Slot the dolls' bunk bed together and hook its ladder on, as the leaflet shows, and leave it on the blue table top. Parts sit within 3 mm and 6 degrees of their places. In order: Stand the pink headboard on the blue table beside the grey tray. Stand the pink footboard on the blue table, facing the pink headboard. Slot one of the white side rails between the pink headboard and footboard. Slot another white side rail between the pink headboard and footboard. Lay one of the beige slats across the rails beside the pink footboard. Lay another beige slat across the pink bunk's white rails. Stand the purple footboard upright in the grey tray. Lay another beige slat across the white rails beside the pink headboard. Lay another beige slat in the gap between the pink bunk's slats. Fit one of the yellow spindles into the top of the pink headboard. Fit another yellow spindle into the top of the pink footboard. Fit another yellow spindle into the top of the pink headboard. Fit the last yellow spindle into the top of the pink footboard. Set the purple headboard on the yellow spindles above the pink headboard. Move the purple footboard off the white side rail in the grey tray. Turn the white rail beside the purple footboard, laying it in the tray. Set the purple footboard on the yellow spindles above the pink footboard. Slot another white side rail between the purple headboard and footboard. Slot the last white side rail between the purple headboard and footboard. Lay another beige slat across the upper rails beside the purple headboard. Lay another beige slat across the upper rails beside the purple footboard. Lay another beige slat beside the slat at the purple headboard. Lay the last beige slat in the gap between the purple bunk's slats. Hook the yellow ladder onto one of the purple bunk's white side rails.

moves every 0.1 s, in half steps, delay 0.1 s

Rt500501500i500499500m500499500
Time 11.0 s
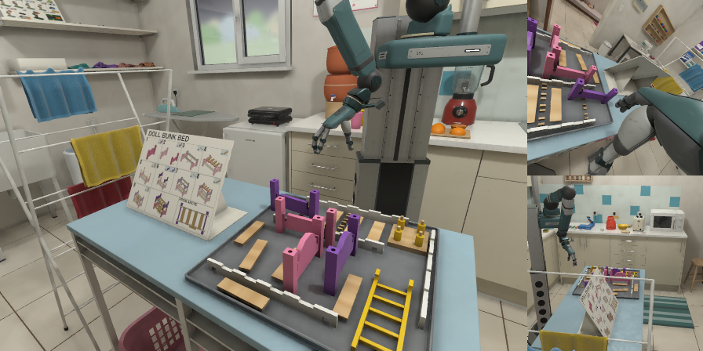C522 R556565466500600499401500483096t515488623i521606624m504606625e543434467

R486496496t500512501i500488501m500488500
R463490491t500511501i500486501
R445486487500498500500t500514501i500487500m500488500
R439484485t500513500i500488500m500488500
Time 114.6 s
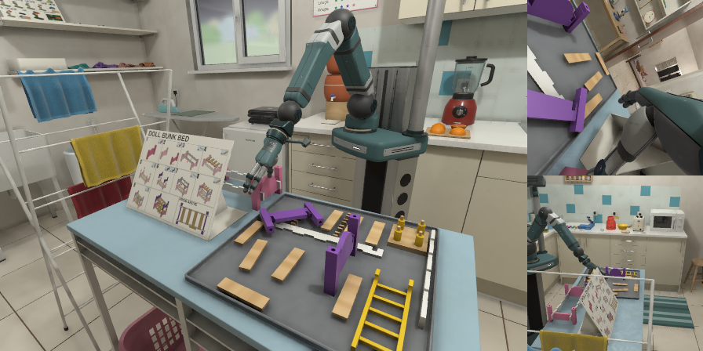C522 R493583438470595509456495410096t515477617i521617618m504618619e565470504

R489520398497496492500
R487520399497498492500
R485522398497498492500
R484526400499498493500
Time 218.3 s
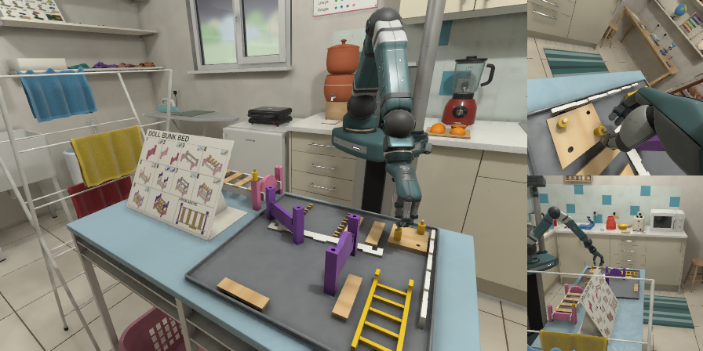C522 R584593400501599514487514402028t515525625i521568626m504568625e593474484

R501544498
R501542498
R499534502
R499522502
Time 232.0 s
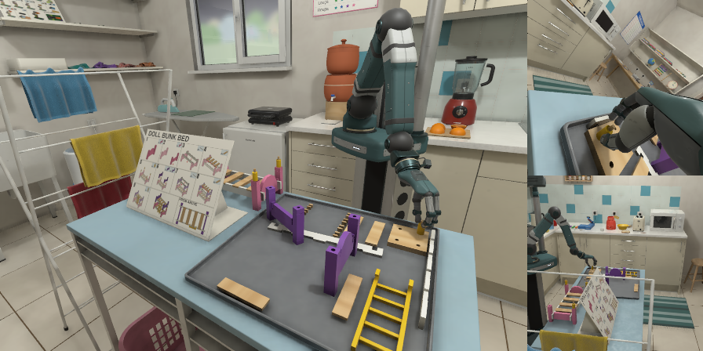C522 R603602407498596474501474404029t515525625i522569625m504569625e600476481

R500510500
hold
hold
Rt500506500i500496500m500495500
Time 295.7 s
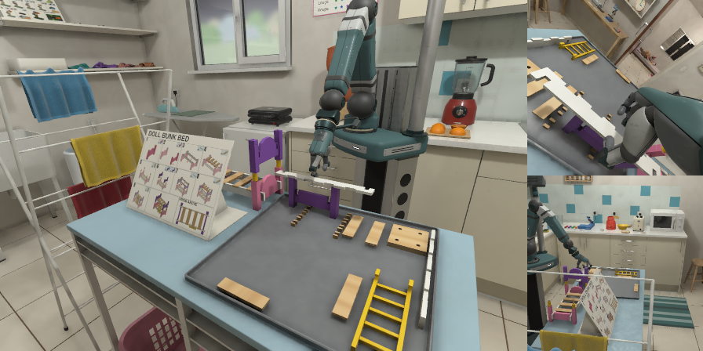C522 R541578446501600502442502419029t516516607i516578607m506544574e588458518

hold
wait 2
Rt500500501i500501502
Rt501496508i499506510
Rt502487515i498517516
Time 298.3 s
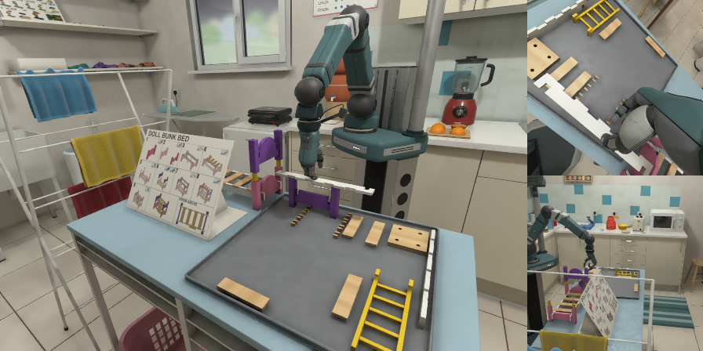C522 R538575441537578551455563437010t516529623i516564624m506544573e574469499

R491506490528500479500t499494502i499505502m500500501
R491508490528500481500t501507499i501494499m500500499
R491510490528500481500t499492502i498510502m500500502
R493514491528500479500i499507501m500500501
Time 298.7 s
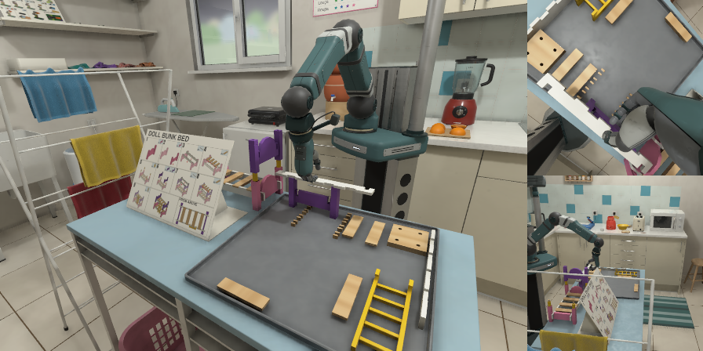C522 R536575440547559566466581452004t516532623i516560624m506543573e566480488

R493518491528500479500
R494524489528500479500
R494528489528500481500
R495530491525500482500
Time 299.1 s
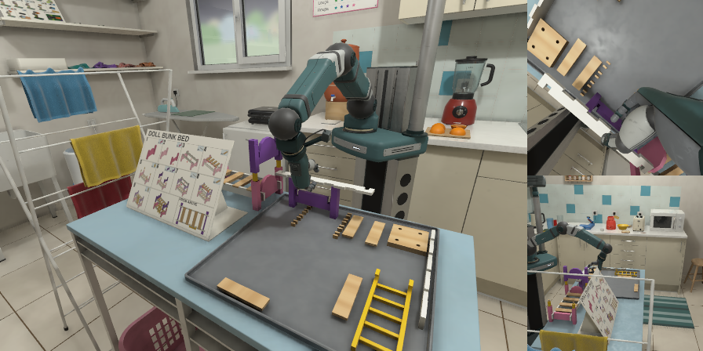C522 R535579438554536576479593471014t515526624i515568625m506543574e558497477

R495528496522498483500
R497520497515498489500
R498512499509500493500
R500506500
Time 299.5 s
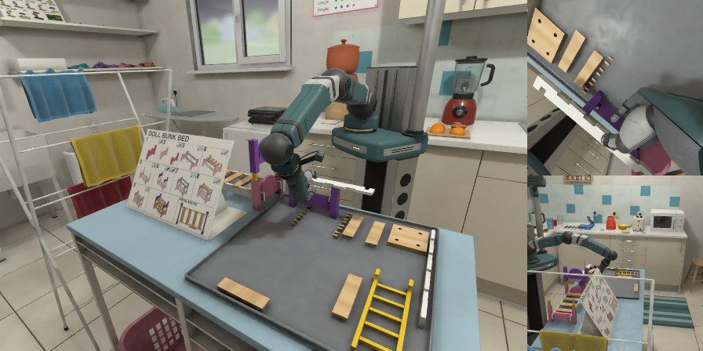C522 R534583436557518580490598485015t515526624i515568625m506543574e554517470

hold
hold
hold
R508502512
R518504525
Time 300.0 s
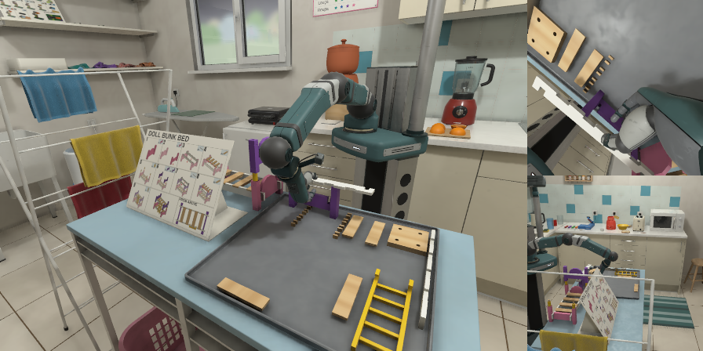C522 R534584436557518580490598485015t515526624i515568625m506543574e553518470

R521504528500500500500
R518504525
R514504519
R511502515
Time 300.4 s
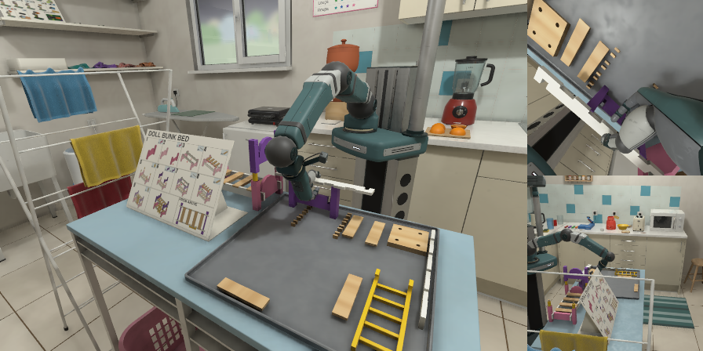C522 R538585442557517580490599486015t515526624i515568625m506543574e555508473

hold
hold
R500502500
hold
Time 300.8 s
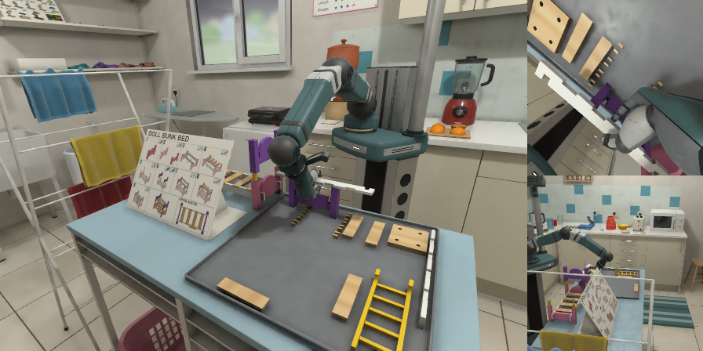C522 R540585444557517580490598486015t515526624i515568625m506543574e556507473

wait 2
Rt501504500i500496500
hold
Ri500496500
Rt500503500i500496500
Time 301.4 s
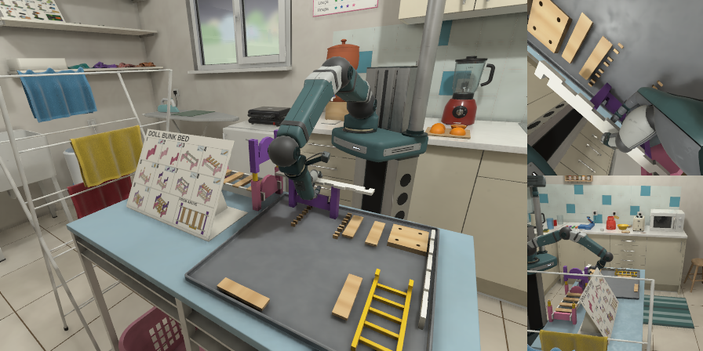C522 R540585444557517580490598486011t515528624i515565625m506543574e556507473

Ri500496500
Rt500503500i500496500
Ri500496500
Rt500503500i501496500
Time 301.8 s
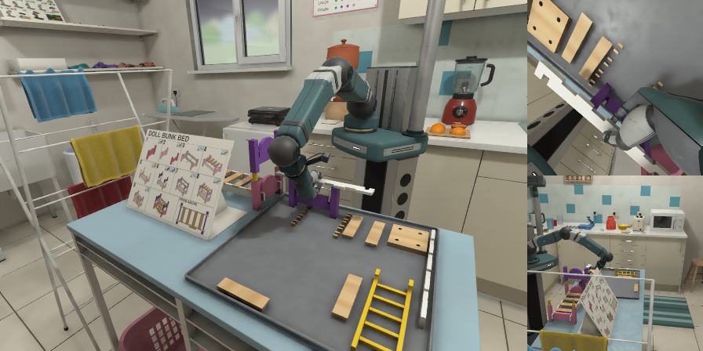C522 R540585444557517580490598486006t515531624i516561625m506543574e556507473

Rt500503500i501495500
Rt499498500i500495500
Ri500495500
Ri501495500
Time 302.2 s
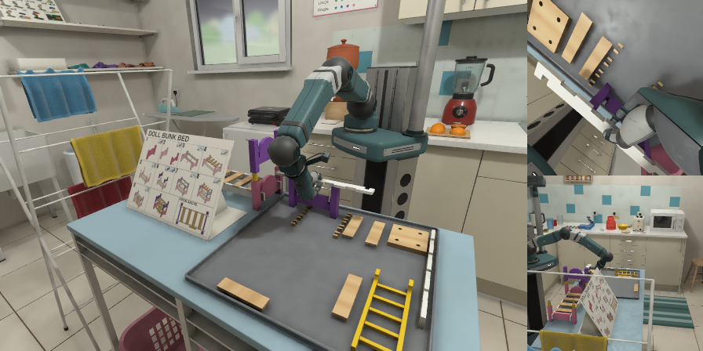C522 R540585444557517580490598486001t515534624i516556626m506543574e556507473

Rt500503500i500497499
Rt501508499i501494498m500500498
Rt501512498i501491496m500500497
Rt501510497m500500497
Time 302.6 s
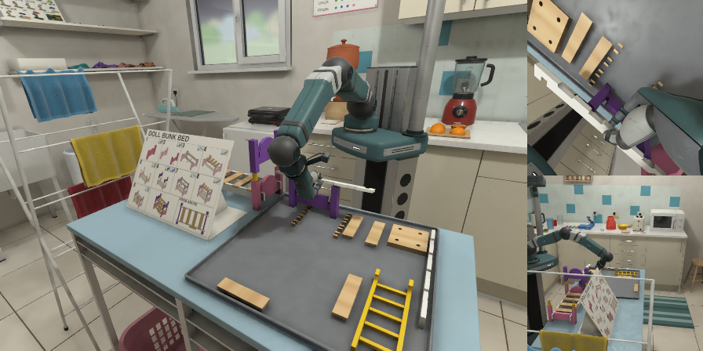C522 R540585444557517580490598486000t515533624i516553626m506543574e556507473

Rt501510497i502489496m500500497
Rm500500497
Rm500500497
Rm500500497
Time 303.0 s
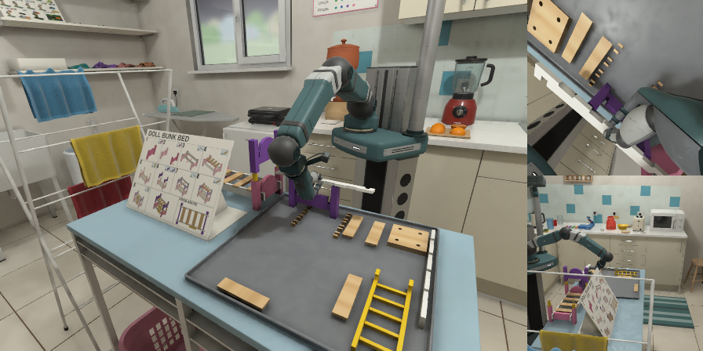C522 R540585444557517580490598486000t515535624i517553626m506544569e556507473

hold
Rm500500498
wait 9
R500476500
R498456499
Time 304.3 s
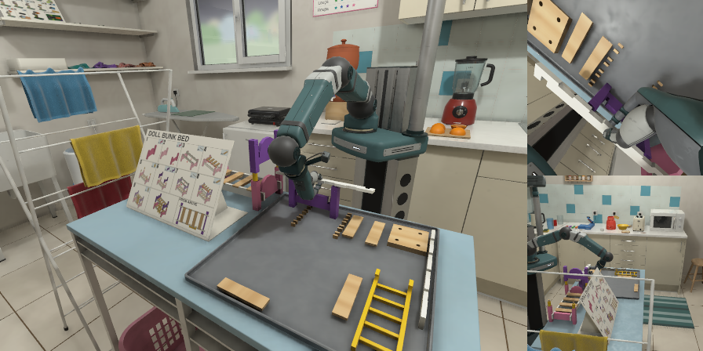C522 R540585444557517580490598486000t515535624i517553626m506544566e556507473

R495462491494500504500
R490478483487500510500
R486490472479498513500
R482496466473498517500
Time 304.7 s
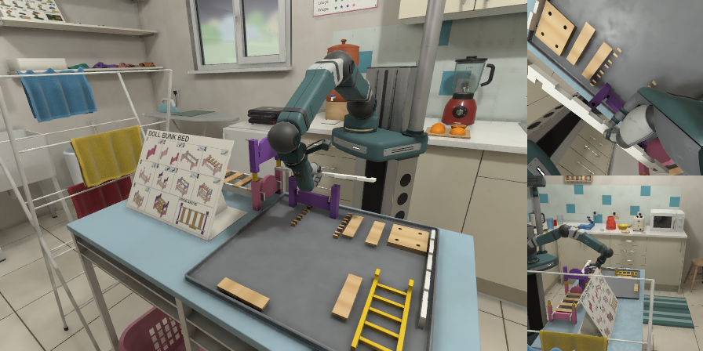C522 R538578442556523579486597481000t515535624i517553626m506544566e557502475

R481498464472498521500
R481500464472498521500
R479500463470498520500
R479504463470498520500
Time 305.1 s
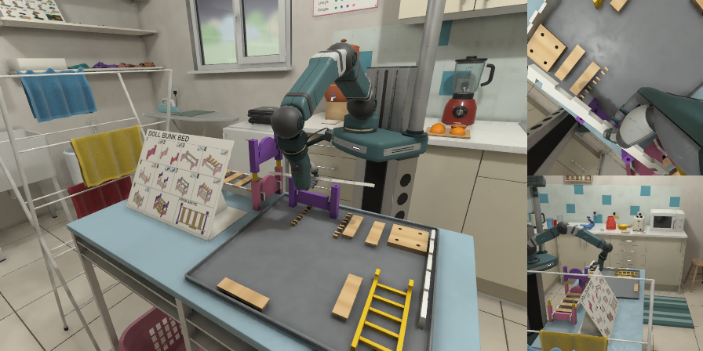C522 R534579433550546573474589461000t515535624i517553626m506544566e560496477

R481506464470500520500
R480508465470500520500
R480512465470498520500
R481514464470498520500
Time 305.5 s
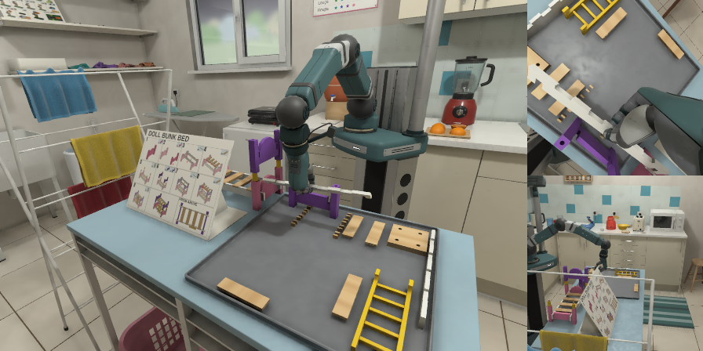C522 R529581425541568561462573443000t515535624i517553626m506544566e562491480

R481516464470498520500
R483520464469498522500
R482524466469498522500
R482526466470498520500
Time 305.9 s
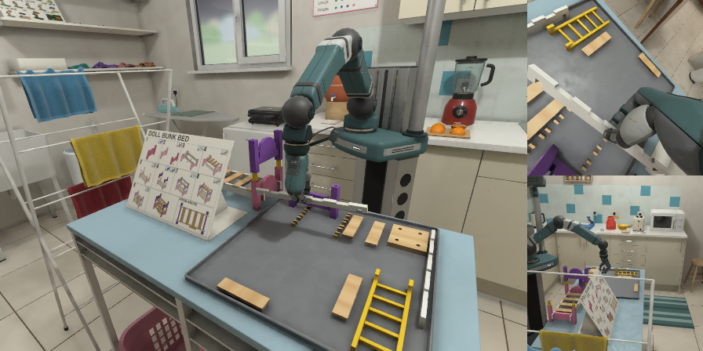C522 R524585416528585544454552428000t515535624i517553626m506544566e564487482

R483528464470500520500
R483530464470500520500
R482534466470498520500
R482536466470498520500
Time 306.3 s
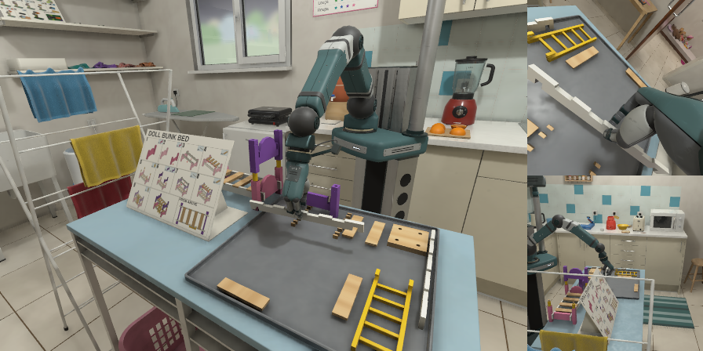C522 R520592407514596523448527419000t515535624i517553626m506544566e565486482

R485534470472498519500
R487532475476498516500
R492532483485500509500
R498532495494500504500
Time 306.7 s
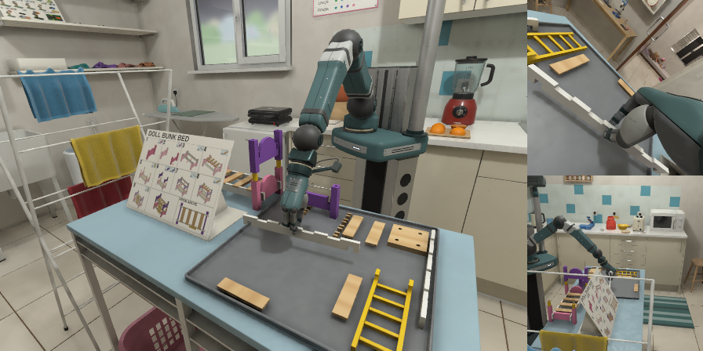C522 R515599400500600504447503415000t515535624i517553626m506544566e564488480

R500520500
hold
R500500500
hold
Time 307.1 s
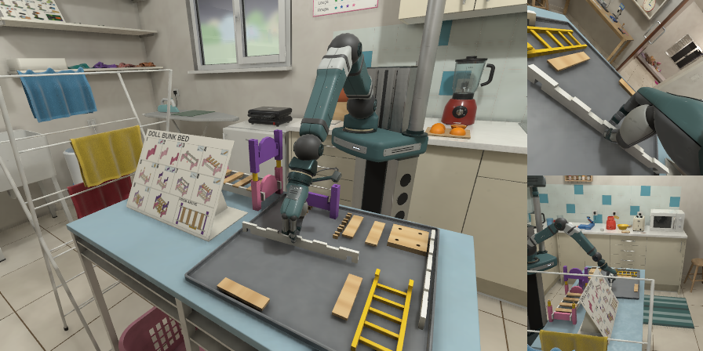C522 R515603399499600501447500415000t515535624i517553626m506544566e563491479

R500502500
R499510502497500501500
R499516502497500503500
R500516500
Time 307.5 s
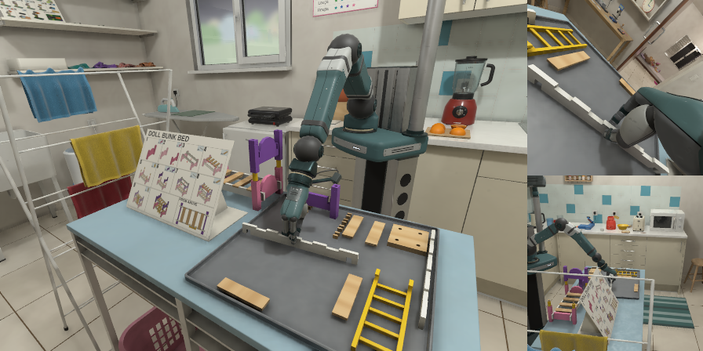C522 R515605399498600500447499415000t515535624i517553626m506544566e563491479

R500510500
R502506501
hold
hold
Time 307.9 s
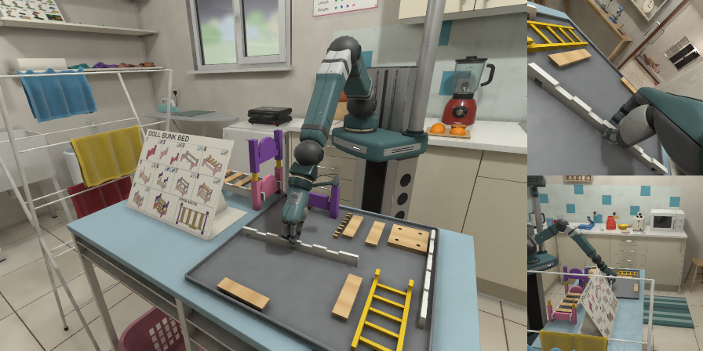C522 R515607399498600500447498415000t515535624i517553626m506544566e563493478

Rt501507498i501492497
Rt500502499i500497499
Rt500499500i500501500
Rt500497500i500503500
Rt500495500i499505500
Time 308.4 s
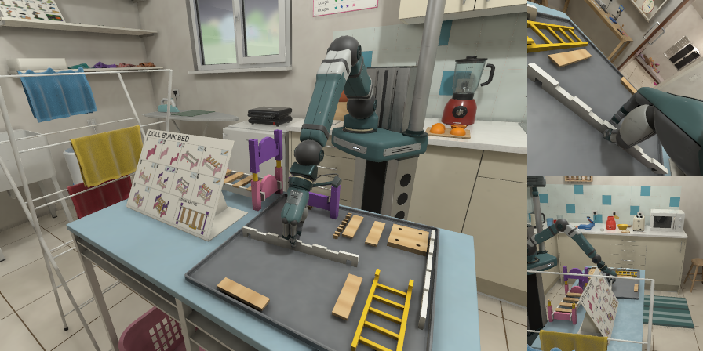C522 R515607399498600500447498415000t514533624i516553626m506544566e563493478

Rt501490500i499514499m500500502
Rt501494500i499512500m500501504
Rt500499500i499508500m500500504
Rt500502500m500501504
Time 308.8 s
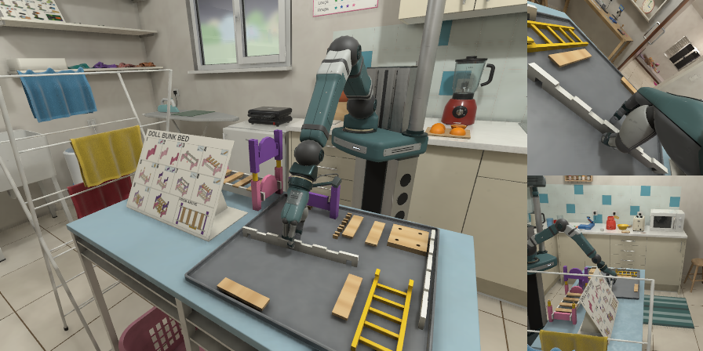C522 R515607399498600500447498415013t515526624i516565625m506544568e563493478

Rm500500502
Rm500500502
Rm500500502
hold
R500496500m500500502
R500482500
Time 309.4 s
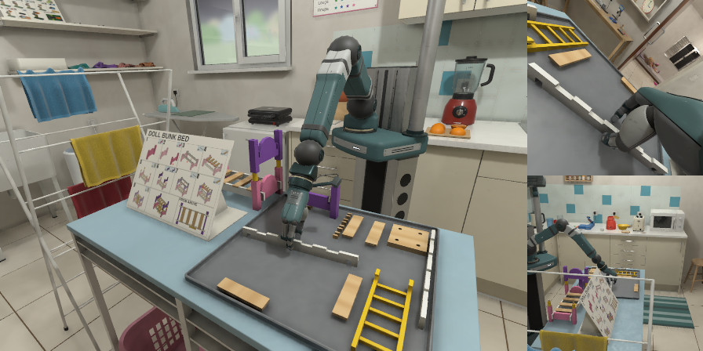C522 R515607399498600500447498415013t515527624i515567625m507544573e563493478

R499468502
R499464502
R500472500
R500484500
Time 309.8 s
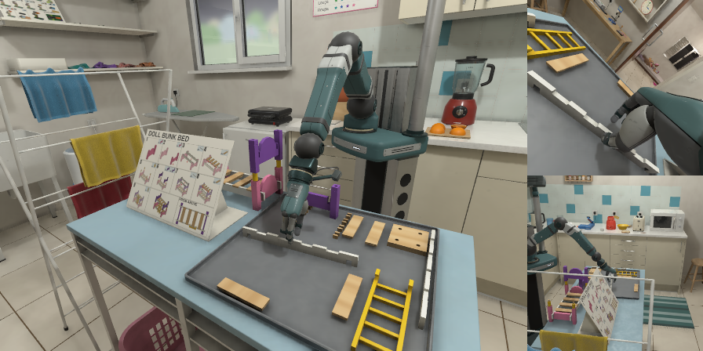C522 R515601399497600500447498415013t515527624i515567625m507544574e564489480

hold
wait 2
Rt500499500i500501500m500500501
Rt500491502i500511502m499499511
Rt500477502i502525502m498514535
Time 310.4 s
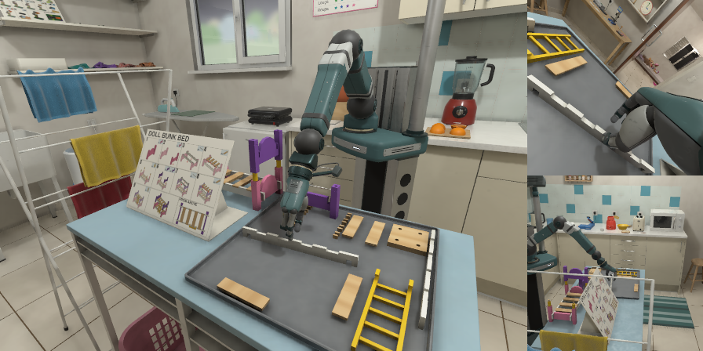C522 R515599399498600500447498415013t515527624i515567625m507544574e564488480

Rt500468500i502529500m496544547
Rt500470497i502524497m498558537
Ri505515497m500542516
R500500500t500491498i504508498m501523502
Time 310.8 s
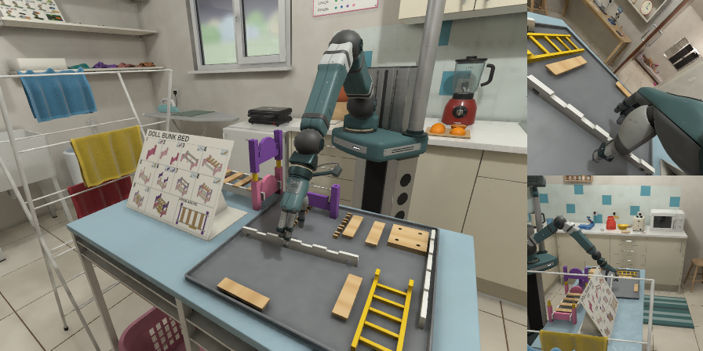C522 R515599399498600500447498415077t515497625i517598626m503581623e564488480

Ri503504499m501511499
hold
hold
R508492508506494502500t500511501i500489501m500487500
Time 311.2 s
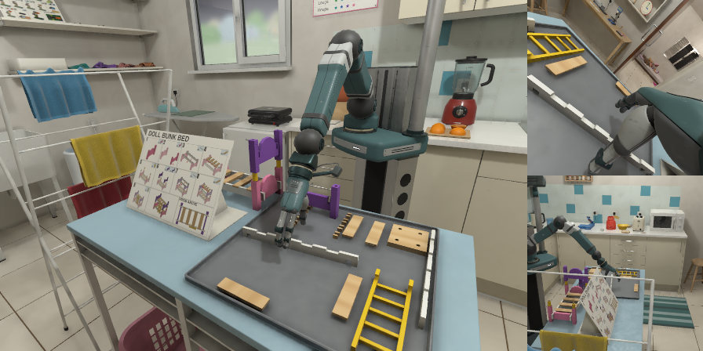C522 R515599399498600500447498415096t515488623i521606624m504605625e564488480

R515486515512486503500m500487500
R524478521516480504500t500514500i500487500m500488500
R528472525519476506500t500512500i500489500m500488500
R531472529522472505500t500513500i500488500m500488500
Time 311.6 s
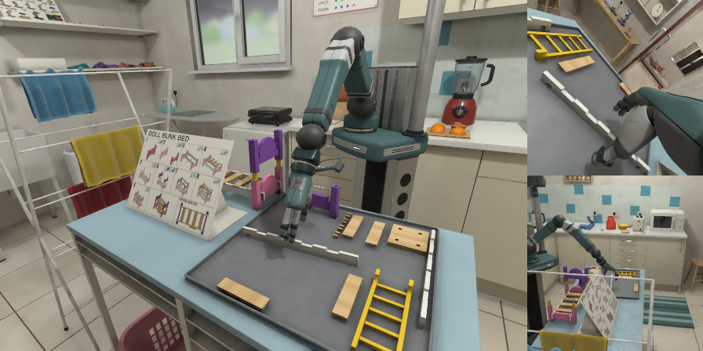C522 R518597402495600507455504411079t515500624i521594625m504593625e566485482

R531472529522470505500t500514500i500488500m500488500
R531472529522470505500t500501500i500497500m500497500
R531472529520470504500t501510500i500494500m500497500
R531472529521470502500t500503500m500495500
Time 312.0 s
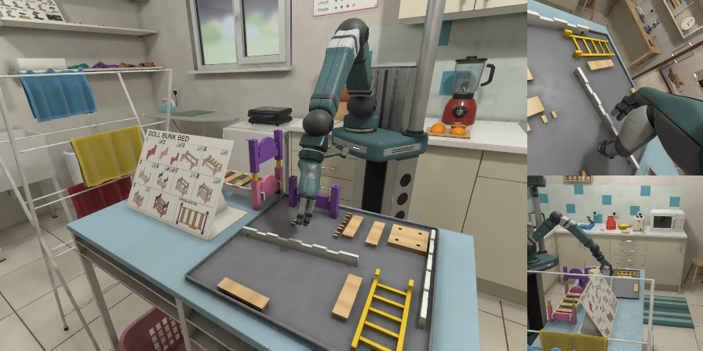C522 R524591409487597521476517405051t515514624i521580625m504580625e570479486

R531474530521470502500i500495500m500495500
R531476529519470502500t500506499i500495499
R531476529519470502500t501521495i500486497m500494498
R531476530519468502500t500504500i500496500m500498500
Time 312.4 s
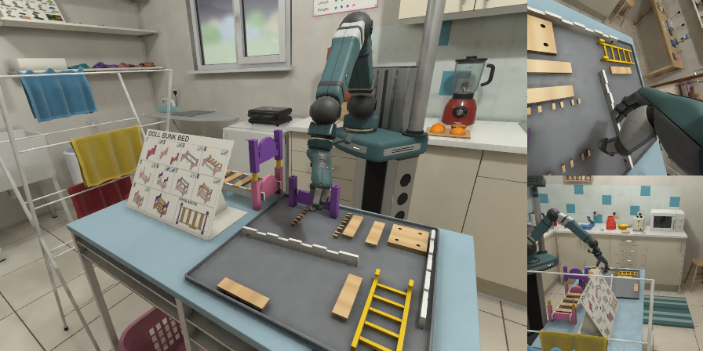C522 R531585416479593530497531405042t515518624i521575625m504576625e575475490

R531478530519468502500t500494501i500504501m500501500
R531480529518468499500m500503501
R531482529518470499500
R531484530518468499500
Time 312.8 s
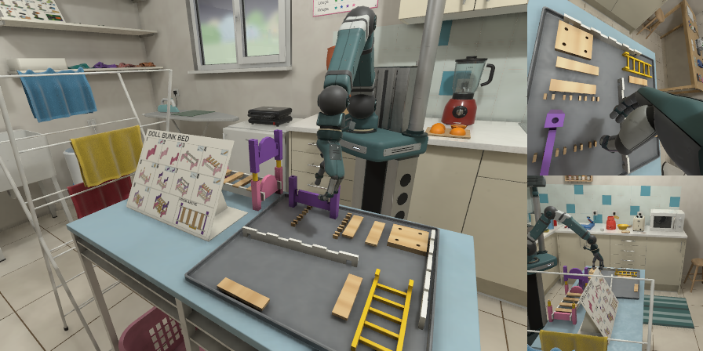C522 R537579423469588536520543412038t515521624i521574625m504575625e578471493

R531486530516468498500
R531488530516468498500
R531492530517468496500
R529496530517468496500
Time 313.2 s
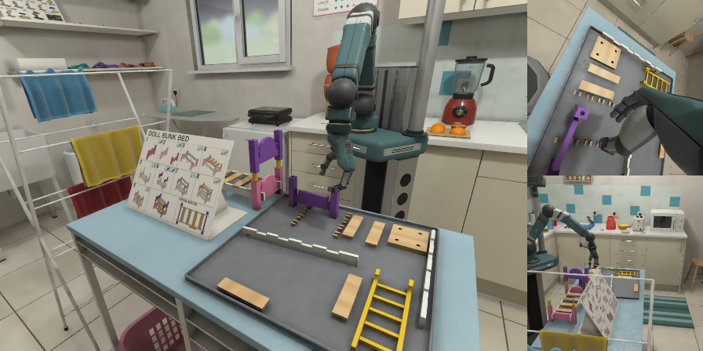C522 R544576429461584538541553425042t515518624i521575625m504575625e582468496

R529500530515468496500
R527502529512470497500
R522504525510474496500
R516504518508482497500
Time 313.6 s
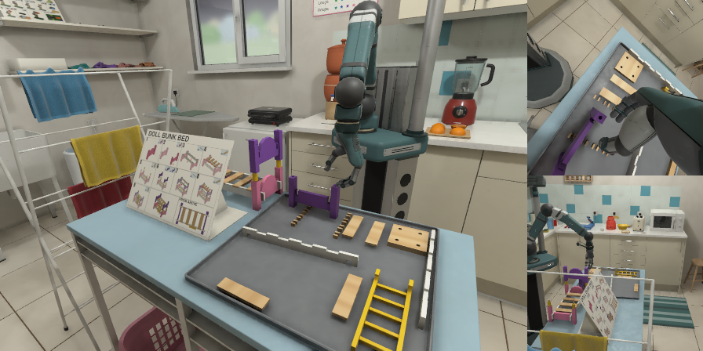C522 R550576436453581536558559444042t515518624i521575625m504575625e584467498

R511502511505488498500
R506500507
hold
R500500500
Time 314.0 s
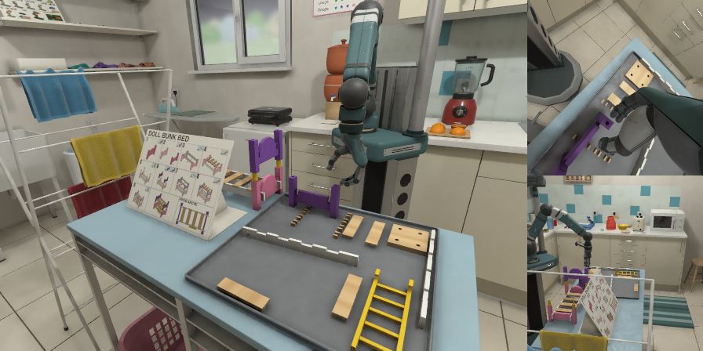C522 R552576439451580535564560453042t515518624i521575625m504575625e585466498

hold
R500504500
R500520500
R501540498503498499500
R501550498
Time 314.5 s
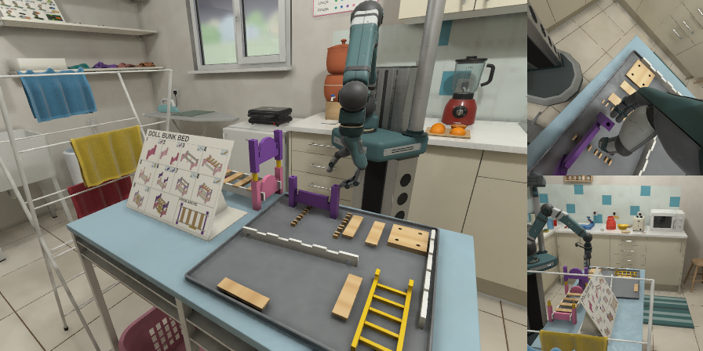C522 R553579439451580535565560453042t515518624i521575625m504575625e585467497

R500550500500500500500
R501540503
R500526500
R500512500
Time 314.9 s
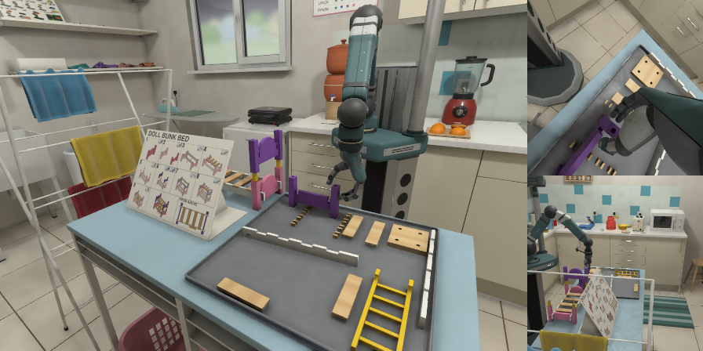C522 R553589439451580536565560454042t515518624i521575625m504575625e583471491

R500504500
hold
hold
Rt500505500i500495500m500496500
hold
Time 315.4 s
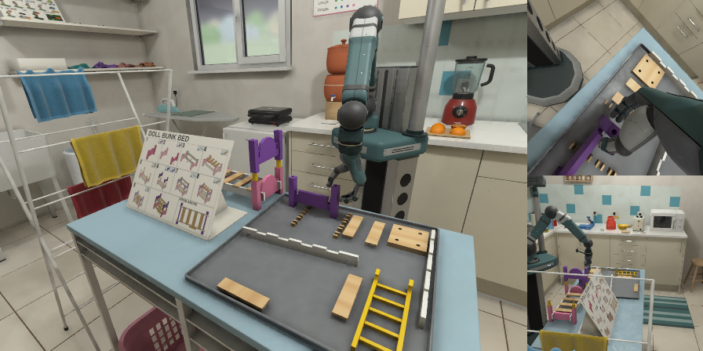C522 R553590438451580535565560453041t515518624i521575625m504575625e582471491

Ri500495500m500495500
Rt500504500i500495500m500496500
Ri500495500m500496500
Rt499499500i500495500m500496500
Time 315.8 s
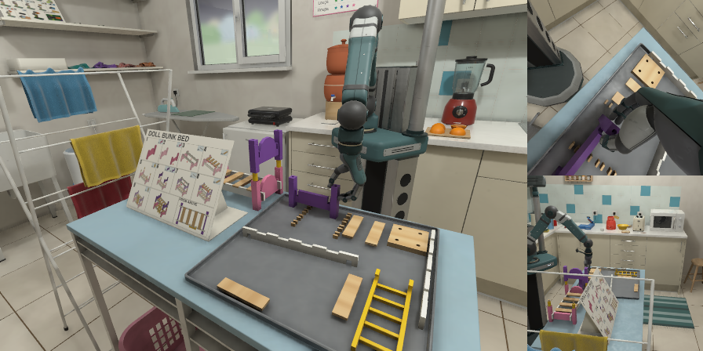C522 R553590438451580535565560453030t516524624i521568625m505569625e582471491

Ri501500500m500496500
Ri500501500m500495500
Rm500495500
Rt500505499i500496499m500500499
Rt501512498i500492498m500499499
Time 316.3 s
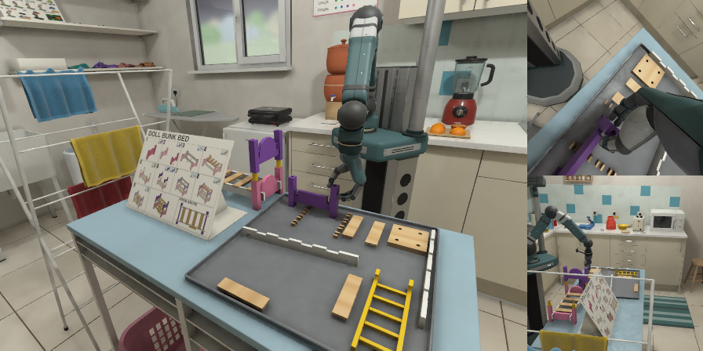C522 R553590438451580535565560453030t515521624i521568626m505565626e582471491

Rt501518496i500489497m500497498
Rm500495498
Ri499490498m500494498
Rt501511498i499490498m500494499
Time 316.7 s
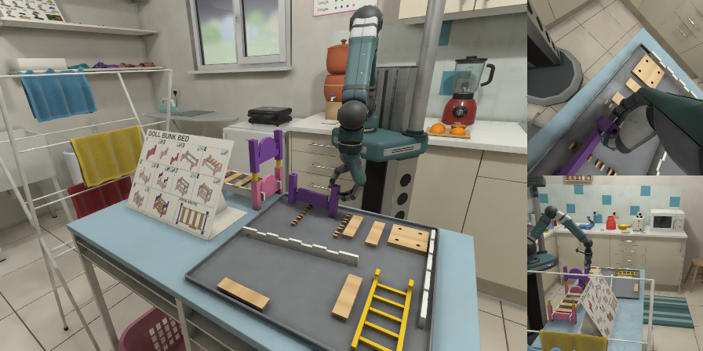C522 R553590438451580535565560453021t515528623i521564625m504565625e582471491

hold
Rt502511497i500491497m500495498
Rt503512497
Rm500496498
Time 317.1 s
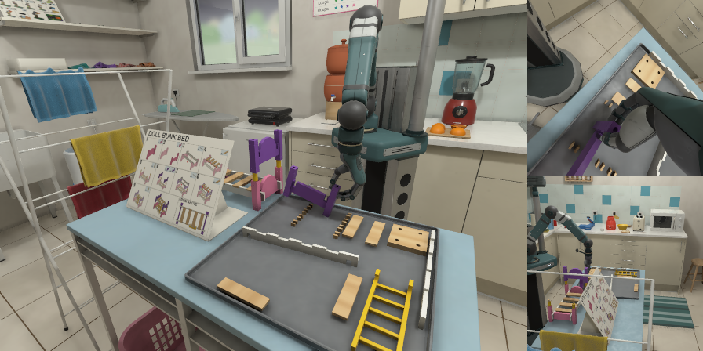C522 R553590438451580535565560453018t515528624i521561625m504562624e582471491

Rt503512497
Rt502512497m500497499
Rt501512497
Rt500512497
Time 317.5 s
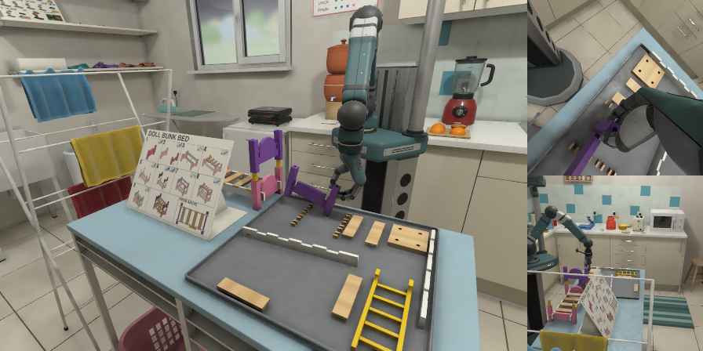C522 R553590438451580535565560453018t517528624i521561625m504562624e582471491

hold
hold
hold
hold
R494486498500504500500
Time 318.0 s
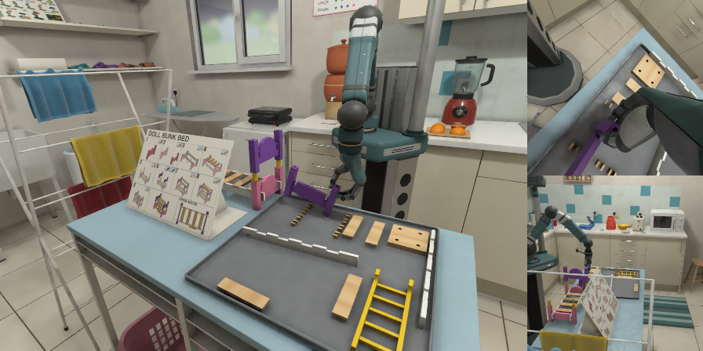C522 R553590438451580535565560453018t516528624i521561625m504562624e582471491

R490474493500510500500
R482472486500518500500
R476476481500524500500
R469478476500530500500
